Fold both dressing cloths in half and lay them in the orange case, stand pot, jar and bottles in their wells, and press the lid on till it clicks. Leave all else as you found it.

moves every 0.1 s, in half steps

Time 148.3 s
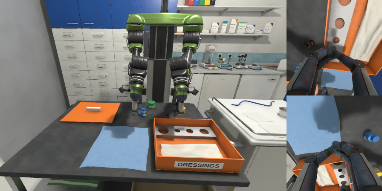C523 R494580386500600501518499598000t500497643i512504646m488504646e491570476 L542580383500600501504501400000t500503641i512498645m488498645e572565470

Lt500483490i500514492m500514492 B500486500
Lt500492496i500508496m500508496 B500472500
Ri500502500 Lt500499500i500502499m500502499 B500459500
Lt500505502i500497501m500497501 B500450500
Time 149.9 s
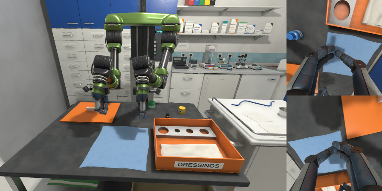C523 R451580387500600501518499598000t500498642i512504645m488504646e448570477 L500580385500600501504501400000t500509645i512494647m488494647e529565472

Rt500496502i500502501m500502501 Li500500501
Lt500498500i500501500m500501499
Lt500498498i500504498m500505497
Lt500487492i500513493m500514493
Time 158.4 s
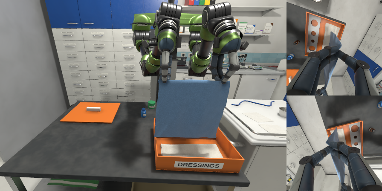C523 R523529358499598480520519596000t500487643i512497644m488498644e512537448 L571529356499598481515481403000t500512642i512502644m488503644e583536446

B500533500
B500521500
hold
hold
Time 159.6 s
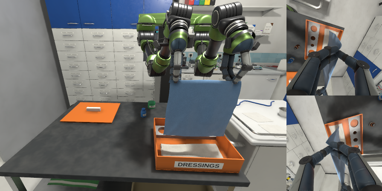C523 R529529358499598480520519596000t500487643i512497644m488498644e522537448 L577529356499598481515481403000t500512642i512502644m488503644e593536446

hold
hold
hold
hold
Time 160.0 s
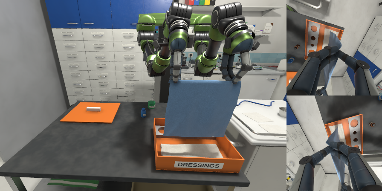C523 R529529358499598480520519596000t500487643i512497644m488498644e522537448 L577529356499598481515481403000t500512642i512502644m488503644e592536446

R500498502
hold
hold
hold
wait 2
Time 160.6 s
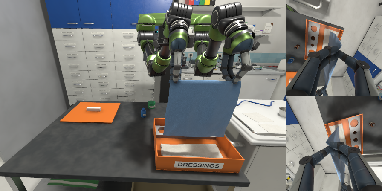C523 R529529358499598480520519596000t500487643i512497644m488498644e522537448 L577529356499598481515481403000t500512642i512502644m488503644e593536446

hold
hold
hold
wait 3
R498504492498500500500 L500504490498500500500
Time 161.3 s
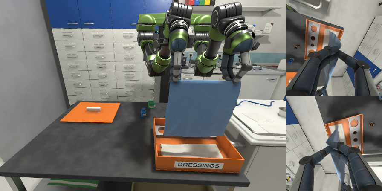C523 R529529358499598480520519596000t500487643i512497644m488498644e522537448 L577529356499598481515481403000t500512642i512502644m488503644e593536446

R497512476494500500500 L497512474494500500500
R495526448490500500500 L497526448490500500500
R492538424486500500500 L494538426486500500500
R491548408484498500500 L493546408482502501500
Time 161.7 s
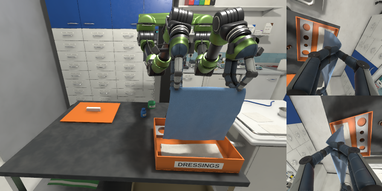C523 R528533348499597475520525595000t500487643i512497644m488498644e521536447 L577533347499597475515476404000t500512642i512502644m488503644e593535445

R489550404482498501500 L493550404482502501500
R492546420484498500500 L496546418484502500500
R492538442486500500500 L496540442486502500500
R495536476492500502500 L499536476
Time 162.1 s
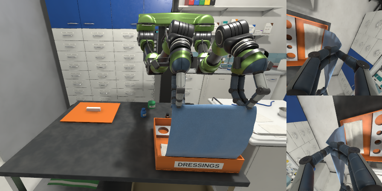C523 R527541334499595468519532593000t500488642i512497644m488498644e519534446 L576541333499595467513468406000t500512642i512502644m488503644e594532444

R498536506 L500538506496500500500
R501540532502498500500 L503542532504500500500
R501544548506498500500 L503544550508500500500
R502552564512498500500 L504552564512502500500
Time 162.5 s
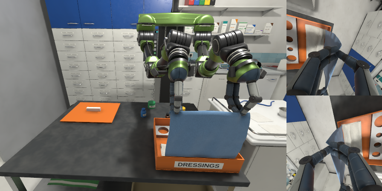C523 R527548339499595469518531593000t500488642i512497644m488498644e519540449 L576548338499595469513470406000t500512642i512502644m488503644e594538446

R502560576514498500500 L504560576514502500500
R502572584516498500500 L504574584516502498500
R503584590516498502500 L505584590516502498500
R503592594518498501500 L505592594518504497500
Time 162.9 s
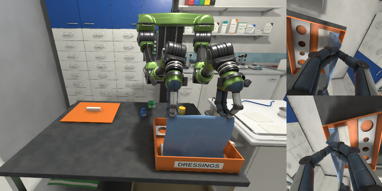C523 R528561353499597477517523596000t500488642i512497644m488498644e519551456 L576561352499597477511478403000t500512642i512502644m488503644e595550454

R503596594518498501500 L505596596518504499500
R503596594518496499500 L505598594518504499500
R502594588518496499500 L504596586516502500500
R502584560514496500500 L504586558514502500500
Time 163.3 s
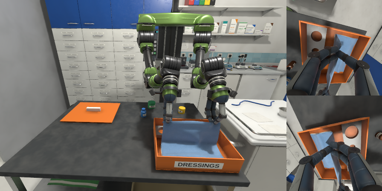C523 R528578368500599487515513598000t500487643i512497644m488498644e517564467 L577578367499599487509487401000t500512642i512502644m488503644e597563465

R501572522512498500500 L501572522510502500500
R499556470506498500500 L499554472
R496542430500500500500 L498542432
R495532410 L497532410498500500500
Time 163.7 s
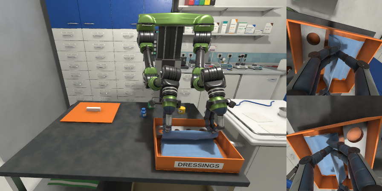C523 R528587363500600490514510599000t500487643i512497644m488498644e517564467 L576587362499600490508491401000t500512642i512502644m488503644e598563465

R495530410496500500500 L497530408496502500500
R496528424 L498528422494502500500
R496524440496498500500 L498524438
R497518458 L499518458
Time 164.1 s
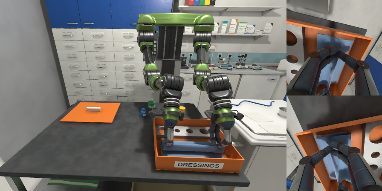C523 R528593350500599489513511599000t500487643i512497644m488498644e517555459 L576593348499599489508489401000t500512642i512502644m488503644e597553456

R499512472 L499512474
hold
L502500496
R500498502498500500500
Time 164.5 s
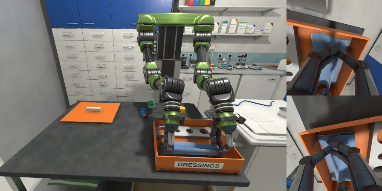C523 R528594347500599489513511599000t500487643i512497644m488498644e517552456 L576594345499599488508488401000t500512642i512502644m488503644e597550454

hold
hold
R498498500t500523488i500484490 L500498502
Rt500516493i500492495m500493495 L500498500t500485494i500508495m500508495
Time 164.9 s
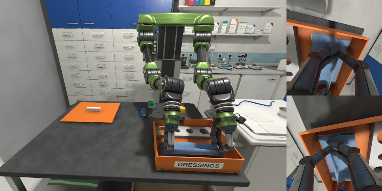C523 R528594347500599488513512598000t500488643i512498644m488498644e517552456 L576594345499599488508488401000t500512642i512502644m488503644e597550453

R498496498t500503500i500509501m500509501 L500496498t500498500i500491501m500491501
R500492498t500492503i500517502m500521503 L500490498t500508503i500483502m500479502
R500480500498502500500t500489503i500522502m500521503 L502480500t500511503i500478502m500478502
R502466506i500517502m500516502 L500466506498498500500i500483502m500483502
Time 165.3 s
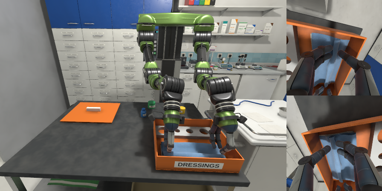C523 R527592346500599488514512598019t500481645i512515646m488517646e517551456 L576592345499599488508488401018t500520645i512485646m488483646e597549453

R503446520492502500500t500496501i500509501m500506501 L501446520492498500500t500504501i500491501m500493501
R503432532488502500500i500502500 L501432532488498500500i500498500
R501434536488502500500 L501436536488498500500
R501446530490502500500 L501448532490498500500m500501500
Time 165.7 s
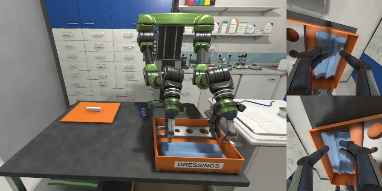C523 R528582351499598482515518597025t500478646i512520646m488520647e517556459 L576582349499598482509482402025t500522645i512480646m488479647e597554457

R501470518 L501470520t500499500
R500488510
hold
R500498502
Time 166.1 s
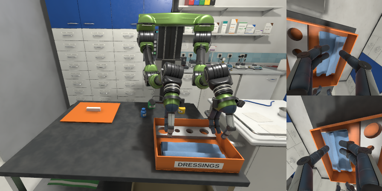C523 R528580352499598480515520597025t500478646i512520646m488520647e517557461 L576580350499598480509480402024t500521645i512480646m488480647e597556458

hold
hold
hold
R500508498492498500500t500505500i500497501m500495500 L502510498492502500500t500496500i500503500m500504500
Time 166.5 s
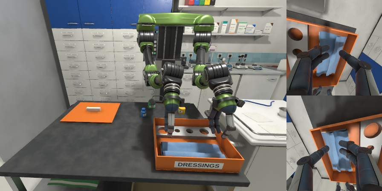C523 R528580352499598480515520597025t500479646i512520646m488520647e517557461 L576580350499598480509480402023t500521645i512480646m488480647e597556458

R500522494486496502500t500506500i500496501m500494500 L504522494486504500500t500495500i500504500m500505500
R498542490476494503500t500506499i500495500m500494499 L506542490476506499500t500495500m500505500
R498554486470492503500t500506500i500494500m500494500 L506552488470506499500t500495500i500504500m500505500
R498562488472494503500t500505500i500494500m500494500 L506560490472506499500t500495500i500504500m500505500
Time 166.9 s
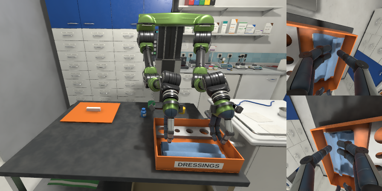C523 R527587349499594467511533594010t500486646i512514647m488513647e517562466 L577587348499594467506467406011t500514645i512485646m488486647e598561463

R498562490480496503500t500505500i500494500m500495500 L504560492480504501500t500495500i500504500m500505500
R500558494t500505500i500494500m500494500 L502558494t500495500i500504500m500505500
R500554494t500505500i500494500m500494500 L500554494496502500500t500495500i500504500m500505500
R500544496t500505500i500494500 L500544496t500495500i500504500m500505500
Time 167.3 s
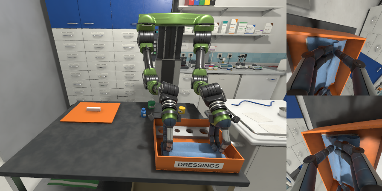C523 R527597347499592461510539592000t500492646i512507647m488506647e516566470 L577597346499592461505461408000t500508645i512489646m488492647e600565467

R500534498t500507497i500493497m500493497 L502534498t500496500i500504500m500505500
R500524498t500517491i500486493m500486493 L500526498i500504500
R500520496t500525484i500480489m500479488 L500520496t500495500i500504500m500506500
R500516490t500526483i500480489m500479488 L500512490i500504500
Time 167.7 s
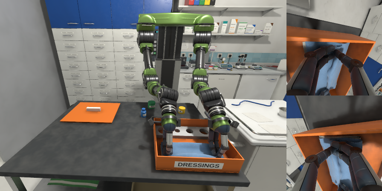C523 R527601347499592461510539592000t500498643i512501645m488500644e516566470 L577601345499592461504461408000t500505646i512493647m488495648e600565467

R500510484 L500506484i500504500
R499500478 L499506480t500498499i500505500
R499498478t500521486 L499506478i500505500
R499496480i500483490 L501502480t500487494i500508496m500512494
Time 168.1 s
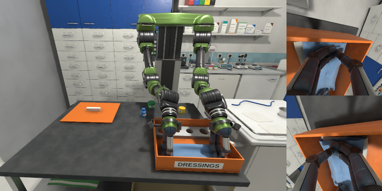C523 R527602343499592461510539592000t500500642i512500644m488499644e516563467 L577602342499592461504461408000t500505647i512497647m488497648e599562464

R499490482 L501494482t500476486i500515491m500520489
R500480490 L502482490t500469478i500521486m500525484
R500466498 L502466498t500471480
R500448512506500500500 L502448512506500500500t500474482i500520488m500523486
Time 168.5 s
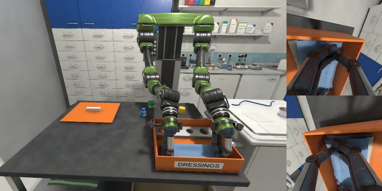C523 R527599341499592461510539592000t500500642i512500644m488499644e516561465 L577599340499592461504461408000t500495641i512501643m488505643e599560462

R501432524512500500500 L501430522512500500500t500479485i500517490m500518489
R503418532516498500500 L501418532516500500500i500516491
R503414536518498499500 L501414536518500499500m500516490
R503422532518500499500 L501424532518500499500
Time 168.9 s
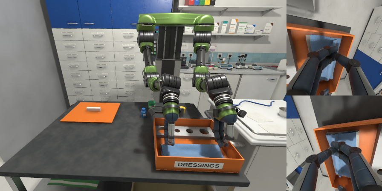C523 R527586346499595470509530595000t500500642i512500644m488499644e516560463 L577586345499595470504470405000t500495641i512501643m488506643e599559460

R503438526516500500500 L501438526516500500500t500510504i500494503m500490503
R500462516 L500462516
Rt500519487i500484491m500484491 Lt500509504i500495503
Rt500513491i500490494m500489494 Lt500502500i500500501m500497501
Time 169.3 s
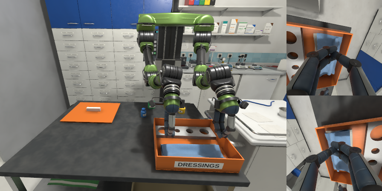C523 R527580349499597475509525596000t500500642i512500644m488499644e517557461 L577579347499597475504475403000t500498642i512499645m488502644e598556458

Rt500508495i500494497m500494497 Lt500503501i500499501m500496502
Rt500502499i500499500m500499500 Lt500506502i500497501m500494503
Rt500496502i500504502m500503502 Lt500508503i500495502m500493504
Rm500503501 Lm500492503
Lt500508502i500494502m500492503
Rt500498500
Rm500502501
Rt500497500 Lt500507502i500495502
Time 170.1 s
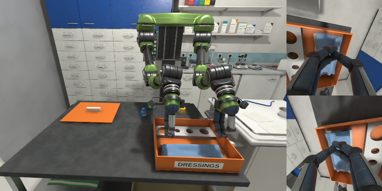C523 R527580349499597475509525596000t500496643i512503646m488502646e517557461 L577579347499597475504475403000t500499641i512500644m488504643e598556458

R500496506500506498500t500493502i500507502m500507502 L506496508500498500500i500494503
R500494512500516496500t500472506i500528506m500528506 L516492516500496500500m500491504
R499488522500534492500t500451505i500550504m500551504 L533486531500490502500t500507502i500493503m500490504
R499482536500554486500t500449501i500551500m500552500 L553478549500484502500t500508502
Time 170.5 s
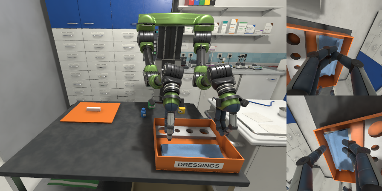C523 R527579351499597476522524595061t500460650i512538652m488538652e517558461 L581578350499597475508475403000t500500640i512500644m488504643e599558460

R497476548495574480500t500462496i500536496m500536496 L572472566502478504500
R498474558489586476500i500520495m500520495 L582468576502476504500i500492503m500489505
R498474562481592471500t500493498i500509497 L588466580502474506500
R496476564469592465500t500498499 L590464581502472504500
